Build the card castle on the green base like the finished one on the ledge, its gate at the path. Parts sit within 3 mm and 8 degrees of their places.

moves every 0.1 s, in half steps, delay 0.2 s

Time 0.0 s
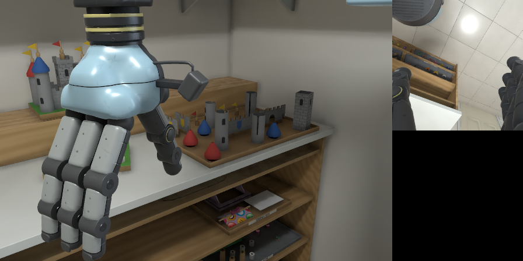C520 R479550338500600500450500414152t500408676i530590678m500590678r470590678e507375374

hold
R500498500t500503500i500497500m500497500r500497500
R500494500t500507500i500493500m500493500r500493500
R501492502t500510500i500490500m500490500r500490500
Rt500510499i500490499m500490499r500490499
Rt500509499i500490499m500490499r500490499
Rt500507500i500490500m500490500r500490500
Rt500507500i500490500m500490500r500490500
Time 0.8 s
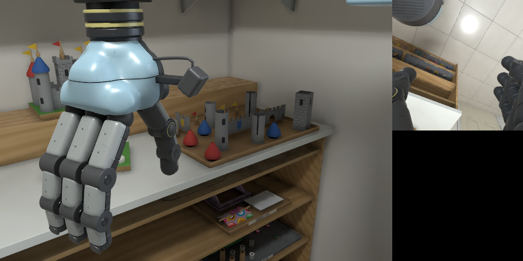C520 R479549338500600500450500414138t500418676i530579678m500579678r470579678e507374375

Rt500507500i500489500m500489500r500489500
Rt500507500i500489500m500489500r500489500
Rt500508499i500489500m500489500r500489500
R498500501t500508499i500489500m500489500r500489500
R497500505500502500500t500509499i500488500m500488500r500488500
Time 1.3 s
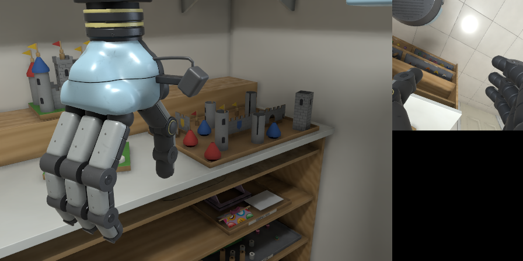C520 R479549338500600500450500414109t500429676i530561678m500561678r470561678e507374375

R493500511500504500500t500509500i500488500m500488500r500488500
R489500518500506500500t500510500i500488500m500488500r500488500
R485500524500506500500t500511500i500495500m500495500r500495500
R482502529500508500500t500510500i500495500m500495500r500495500
R479502532500510500500t500510500
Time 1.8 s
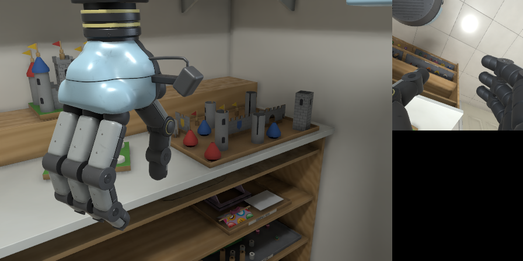C520 R477549340500600500448500415082t500440676i530546678m500546678r470546678e507374376

R476502537500512500500t500511500
R474502544502514499500t500505500i500497500m500497500r500497500
R472502551502516499500t500501500i500499500m500499500r500499500
R470502558500516500500t500501500
R470502562500518500500t500505500i500498500m500498500r500498500
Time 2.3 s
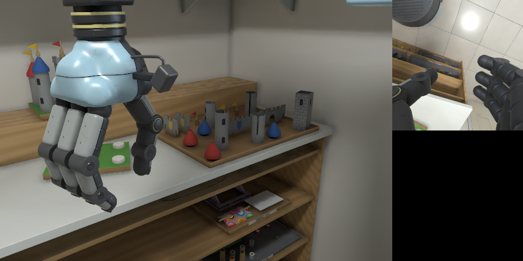C520 R471550350501600501439501421063t500454676i530540678m500540678r470540678e504375384

R468504569500520500500t500515498i500493499m500493499r500493499
R466504572502520499500t500501500i500501500m500501500r500501500
R468504578502522499500t500498500
R470502583503522501500t500495501
R471502591501524502500
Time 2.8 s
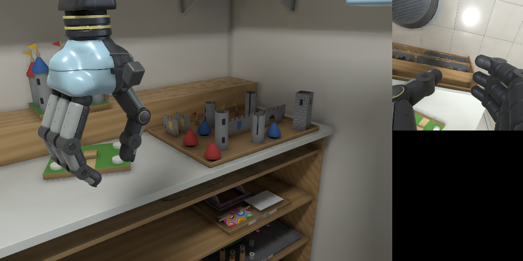C520 R463551366501600501427502431051t500462675i530537678m500537678r470537678e502377393

R472502595500526500500e498504551
R474504601500526500500
R477504604502526499500
R481504609502528499500
R486504612500528500500
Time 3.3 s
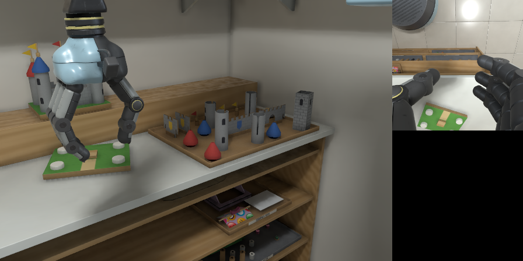C520 R455552392501600502413502451060t500457676i530541678m500541678r470541678e501378410

R489504615500528500500
R492502618502530499500
R497502621502530499500
R504502623501530502500
R508502623501530502500e516506562
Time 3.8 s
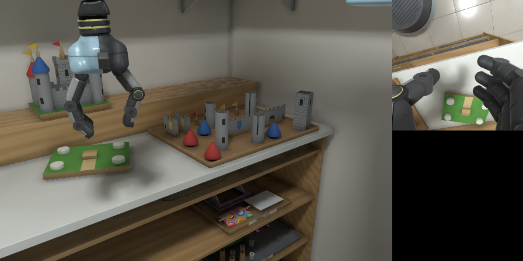C520 R452552419503600502404503473060t500457676i530541678m500541678r470541678e502380424

R515502623500530500500e517506558
R518504622500530500500e520508561
R523504623500530500500e523508564
R529502621500528500500e525508563
R532502620503528501500e527508563
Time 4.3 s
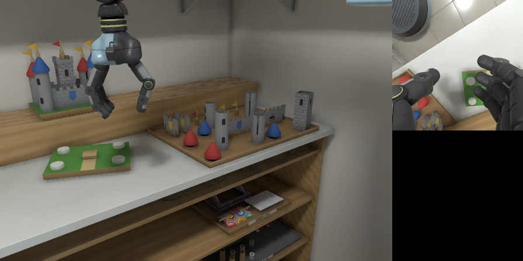C520 R455553450503600501400503500060t500457676i530541678m500541678r470541678e506382441

R536502617503528501500e530506560
R541502613500528500500e531506557
R544500610500528500500
R547500607501528502500
R550502602501526502500
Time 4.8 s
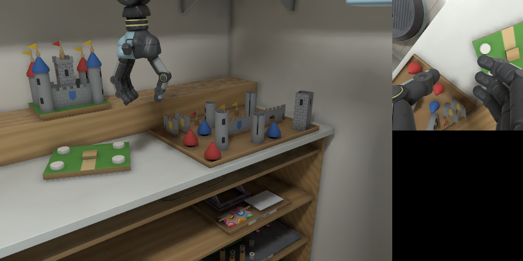C520 R464554484503600500404503528060t500457676i530541678m500541678r470541678e515385461

R553502599500524500500
R554502594500524500500
R555500587501524502500
R556500581501522502500
R554498575501520502500
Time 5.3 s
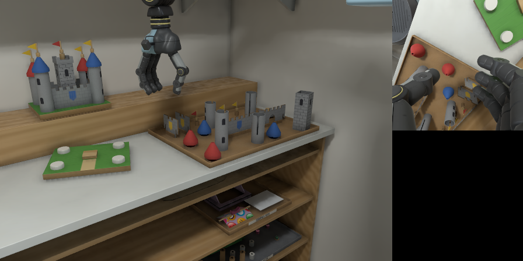C520 R478554510502600500413502549060t500457676i530541678m500541678r470541678e525386474

R552500571500520500500e526506527
R551500566502518499500e523504524
R548500558502516499500e525504526
R547500554501516502500e528504527
R545500548501514502500e526504523
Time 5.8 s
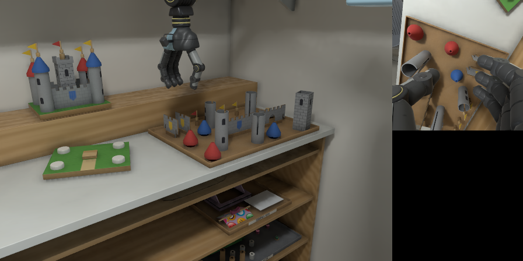C520 R491554528501600500423501564060t500457676i530541678m500541678r470541678e533388483

R541500543500512500500
R534500535500512500500
R531500530500510500500
R528500527500508500500
R524500522500506500500
